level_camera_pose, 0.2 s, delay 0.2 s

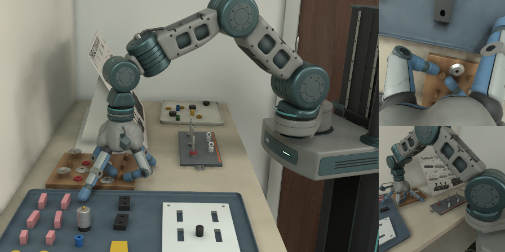R -140 501 1054, 0 100 -2, -85 0 53, 22, tips 0 -20 128, 125 0 138, 0 21 128, -125 0 138. Base. Camera 504, 1 32 95, 100 -4 0
R465625514500600498415500553022t500500500i500500500m500500500r500500500 B500500500

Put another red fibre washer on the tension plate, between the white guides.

R465625514500600498415501553007t500507500m500491500
